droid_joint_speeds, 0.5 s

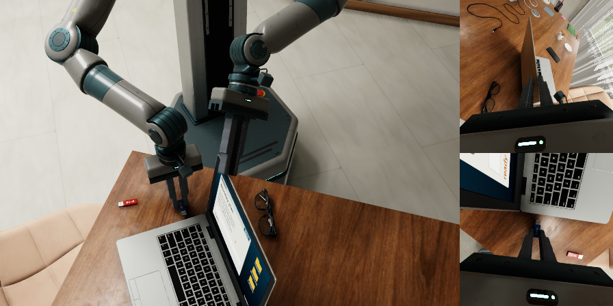R joints 30 50 -39 88 -126 83 -149, 587 -458 771, 9 -1 -100, -16 -99 -1, 15. L joints 74 -17 -93 60 -143 47 -79, 702 -379 985, 57 -52 -63, -13 -82 56, 13. Torso joints 787. Camera 1321 -711 1901, -56 30 -77, 48 88 -1

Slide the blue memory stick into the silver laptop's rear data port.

[0.01, -0.01, 0.01, -0.02, -0.01, 0.01, -0.02, 1.00, 0.00, 0.00, 0.00, 0.00, 0.00, 0.00, 0.00, 0.93, 0.000]
